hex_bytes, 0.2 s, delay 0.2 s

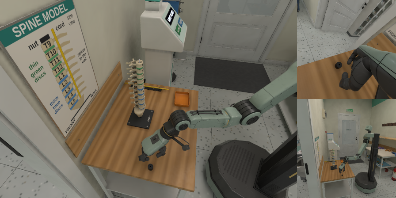R 15 776 368, 0 100 1, -95 0 -31, 19, tips 22 30 129, 23 84 130, 8 52 90, -14 48 80. Base. Camera 825, -1 71 71, 100 1 0

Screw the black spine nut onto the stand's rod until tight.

89188D8AD7F58257FED4F800800800800800800800800800800800800800800800
